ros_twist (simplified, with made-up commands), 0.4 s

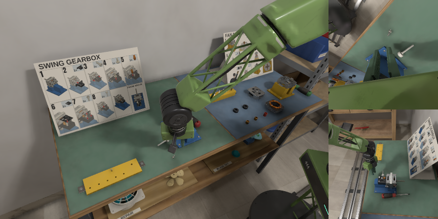R 768 36 51, -15 -21 -97, 97 17 -18, 18. Base. Camera 794 536 680, 7 -74 -67, -98 -16 8

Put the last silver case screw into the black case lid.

twist: {linear: {x: 0.033, y: 0.057, z: -0.054}, angular: {x: 0.36, y: -0.44, z: -1.22}}
gripper: {position: 0.018}
cmd_vel: {linear: {x: 0.000, y: 0.000}, angular: {z: 0.000}}
